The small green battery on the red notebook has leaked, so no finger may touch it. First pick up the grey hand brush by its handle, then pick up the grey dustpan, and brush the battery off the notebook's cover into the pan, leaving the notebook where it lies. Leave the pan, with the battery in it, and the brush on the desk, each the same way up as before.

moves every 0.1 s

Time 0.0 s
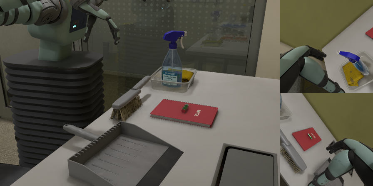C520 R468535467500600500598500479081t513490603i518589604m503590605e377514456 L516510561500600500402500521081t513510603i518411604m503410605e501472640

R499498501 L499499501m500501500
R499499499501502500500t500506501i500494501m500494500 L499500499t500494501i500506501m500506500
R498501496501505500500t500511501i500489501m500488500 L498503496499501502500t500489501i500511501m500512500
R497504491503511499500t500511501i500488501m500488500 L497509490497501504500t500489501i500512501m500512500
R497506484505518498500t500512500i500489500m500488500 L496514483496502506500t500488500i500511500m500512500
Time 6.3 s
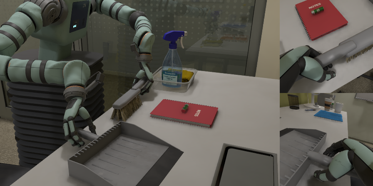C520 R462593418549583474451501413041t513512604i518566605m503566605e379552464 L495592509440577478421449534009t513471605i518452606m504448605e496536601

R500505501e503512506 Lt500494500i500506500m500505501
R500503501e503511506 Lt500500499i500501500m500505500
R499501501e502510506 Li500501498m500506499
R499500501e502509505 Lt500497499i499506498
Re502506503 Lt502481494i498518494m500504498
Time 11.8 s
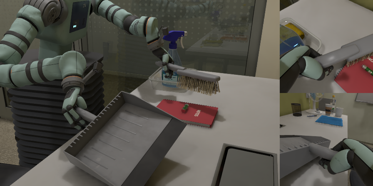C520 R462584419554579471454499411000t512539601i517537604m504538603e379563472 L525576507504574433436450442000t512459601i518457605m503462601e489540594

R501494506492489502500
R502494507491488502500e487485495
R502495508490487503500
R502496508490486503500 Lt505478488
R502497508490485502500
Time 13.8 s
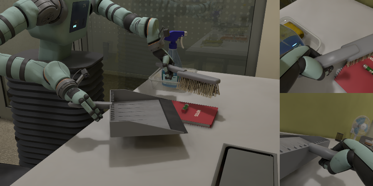C520 R469583433564575486528461412000t512539601i517537603m504538603e363541468 L526578507502575433438449441000t512459601i518457605m503462601e489538594

R508503519500479500500 L499501500501500502500e498491493
R508504516500481500500 L500501501500500502500e499493495
R505503512500486500500 L500500501e500495496
R502502508500491500500 L499499502500500500500e500496497
R501499504i497477484 L499498502e499497497
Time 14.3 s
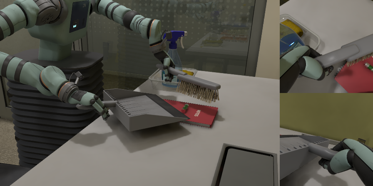C520 R473587440564577505553461425000t512539601i517537603m504538603e364537466 L526580506499576435440447440000t512459601i518458605m503463601e489534592

R500497502 Le499498497
R499497502
R499497502501500499500t510528482
R499497501 Lt506479489i497531479
R500498501 L499498502
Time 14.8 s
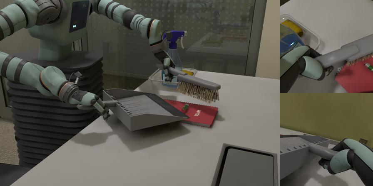C520 R473587441564576506554461425000t512539601i517537603m504538603e364537466 L526580506499576435440447440000t512459601i518458605m503463601e489534592

R501499502500500500500 L499500502
R502500502500500501500 L499503502e501498498
R504502503499501501500 L499505501e500496497
R505503503499501501500 L499506501e498498496
R504503503 L498508502e498501497
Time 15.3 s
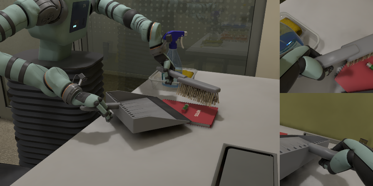C520 R475589441562578505554462425000t512539601i517537603m504538603e367537464 L526583506499576435440447440000t512459601i518458605m503463601e489533591

R502504503500500500500 L499507502e498501497
R501504502 L499506502e498500496
R500502502500500500500 L499505502e498500496
R499501502 L499503502e498499496
R499500501 L499501502e499498497
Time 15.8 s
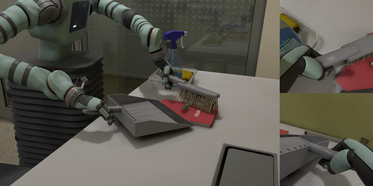C520 R476592442561579505554462425000t512539601i517537603m504538603e368540464 L526588506499576435440447440000t512459601i518458605m503463601e489533591

R499499501i497476483 Le500498497
L499498502
hold
hold
hold
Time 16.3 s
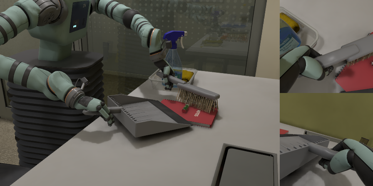C520 R476592442562579505554462425000t512539601i517536603m504538603e368540464 L526588506499576435440447440000t512459601i518458605m503463601e489533591

hold
Rt511528482 L498497502500503499500
L496497502500506499500e504496502
L493497502499512499500e509493506
L490497501499517499500e510492508
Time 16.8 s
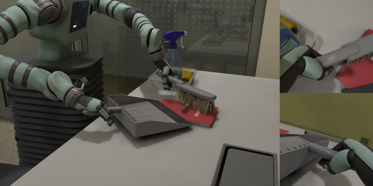C520 R476592442562579505554462425000t512539601i517536603m504537603e368540464 L524588506493576436434448446000t512459601i518458605m503463601e491531593

L487497499499516500500e507492504
L484498497499511500500e503492499
L482497495500507500500e499492495
L482496494500505500500e496492493
L482496494499505500500e496495494
